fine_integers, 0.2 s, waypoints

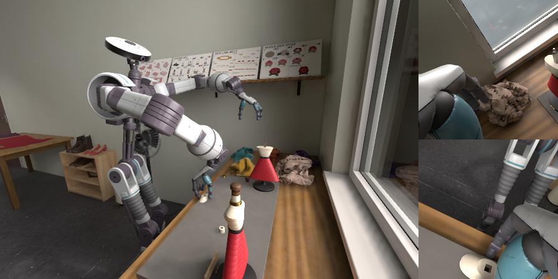R 459 -201 831, 15 -23 -96, -94 26 -21, 27, tips 22 23 153, 23 86 155, 9 54 92. L 721 199 1194, 0 0 -100, -96 29 0, 100, tips 21 2 154, 30 -118 155, 5 -118 155. Base. Camera 639 -1113 1378, -14 96 -25, 99 14 -4
45935,-20125,83082,18539,-24805,4250,2685,2153,2289,15299,2275,8603,15479,863,5426,9250,72079,19869,119423,-18659,25242,-48,9970,2129,204,15351,2985,-11816,15463,546,-11795,15454,0,0,0

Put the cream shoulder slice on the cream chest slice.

45941,-20045,83106,18540,-24787,4220,2104,2153,2689,15299,2275,8103,15479,858,5480,9228,72110,19957,119422,-18667,25224,-46,9976,2139,196,15352,2990,-11803,15465,548,-11814,15455,1,-16,1
